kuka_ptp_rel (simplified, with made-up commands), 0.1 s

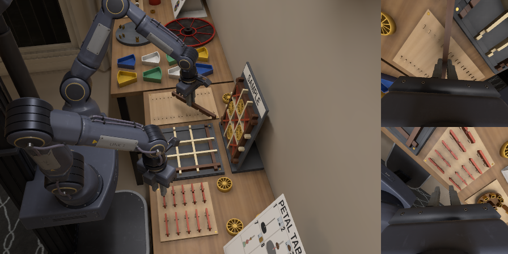R joints 1 4 2 123 -25 56 -34, 333 -247 136, -1 0 -100, 76 -65 0, 22. L joints 5 35 9 97 -35 54 -23, 491 217 67, 2 3 -100, -75 -66 -4, 11. Torso joints 433. Base. Camera 372 -904 1073, 7 69 -72, 99 -13 -3

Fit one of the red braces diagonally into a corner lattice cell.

R: PTP_REL {A1 0.08, A2 1.46, A3 0.26, A4 0.50, A5 -0.45, A6 -1.64, A7 -2.72}
L: PTP_REL {A1 -1.54, A2 -0.32, A3 -0.76, A4 1.16, A5 0.39, A6 -0.53, A7 4.75}
L: GRIP(0.2)
